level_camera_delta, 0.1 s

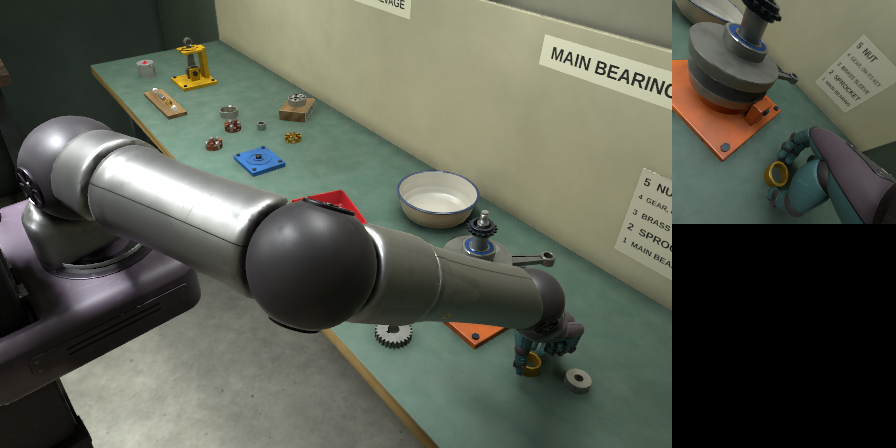R 296 664 574, 0 100 0, 68 0 73, 41, tips 15 19 124, 24 75 125, 6 75 125, -10 40 67, -22 39 59. Base. Camera 692, 0 58 81, 100 1 0

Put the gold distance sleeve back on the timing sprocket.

R500511500500500500492t501509499i500496500m500496500r500500499l501500499 B500500500
